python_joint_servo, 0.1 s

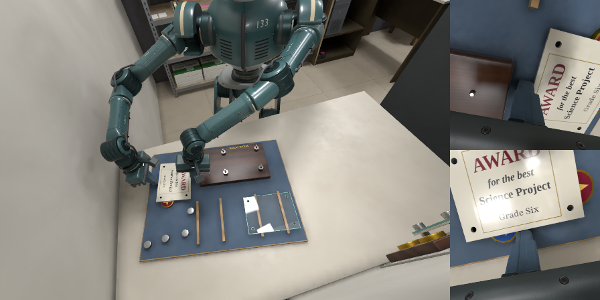R joints 68 43 -69 66 -96 86 -83, 559 -295 31, -2 19 -98, 97 23 3, 0. L joints 89 -19 -118 41 -67 61 70, 524 -154 23, 7 -18 -98, 23 -95 19, 0. Torso joints 357. Base. Camera 857 67 685, -57 -15 -81, -14 99 -8
right.servo_j([1.184, 0.742, -1.200, 1.157, -1.681, 1.498, -1.453])
right.gripper.move(0.000)
left.servo_j([1.550, -0.326, -2.057, 0.723, -1.168, 1.059, 1.215])
left.gripper.move(0.000)
torso.move(0.357)
base.move(0.000, 0.000, 0.000)

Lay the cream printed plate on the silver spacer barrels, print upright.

right.servo_j([1.182, 0.741, -1.201, 1.168, -1.683, 1.497, -1.441])
left.servo_j([1.535, -0.341, -2.050, 0.682, -1.162, 1.067, 1.191])
